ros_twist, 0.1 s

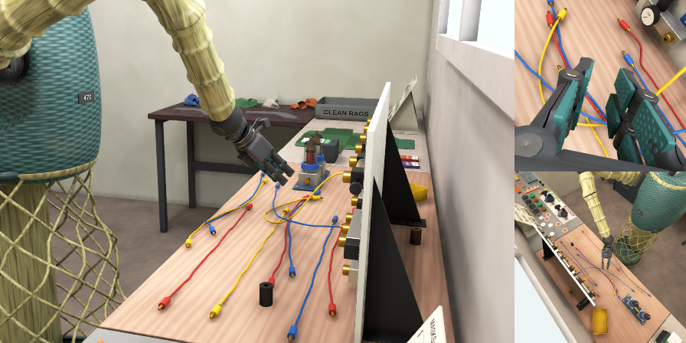R 674 174 144, 44 56 -70, 78 -63 0, 26. Camera 1090 -1113 527, -34 90 -27, 94 35 0

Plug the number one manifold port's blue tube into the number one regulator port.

twist: {linear: {x: -0.081, y: 0.185, z: -0.031}, angular: {x: -0.03, y: -0.04, z: 0.76}}
gripper: {position: 0.026}
